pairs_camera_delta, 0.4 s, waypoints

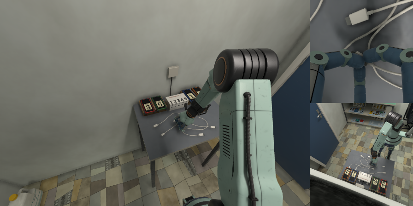R 166 150 823, -28 56 78, 82 56 -11, 5, tips 0 -4 129, 13 4 132, -13 4 132. Base. Camera 713, 0 -71 -70

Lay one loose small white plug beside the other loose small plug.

position x=-50 y=+26 z=-32 rotation rx=-0.4 ry=-16.8 rz=-16.6 grip=-5 thumb thumb_x=+0 thumb_y=+0 thumb_z=+0 index index_x=-8 index_y=-1 index_z=-4 middle middle_x=+8 middle_y=-2 middle_z=-4 | base forward=+0 left=+0 turn_left=+0.0
